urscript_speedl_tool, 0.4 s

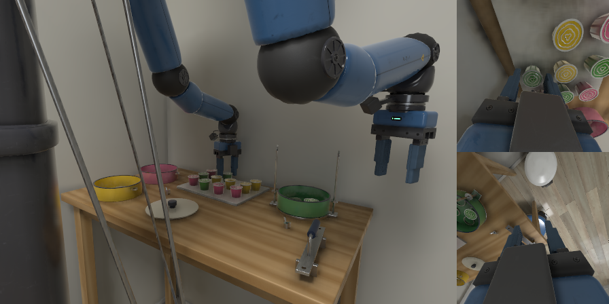R 335 135 524, 0 100 0, 51 0 -86, 50. L 0 274 1014, 0 100 -1, -86 0 -51, 50. Base. Camera 317, 0 19 98, 100 -2 0

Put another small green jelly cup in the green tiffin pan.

speedl(in_tool([0.000, 0.000, 0.000, 0.00, 0.00, 0.00]), a=5) # right
rq_move(120) # right
speedl(in_tool([0.000, -0.001, 0.007, 0.00, 0.00, 0.00]), a=5) # left
rq_move(127) # left
set_base([0.000, 0.000, 0.000])
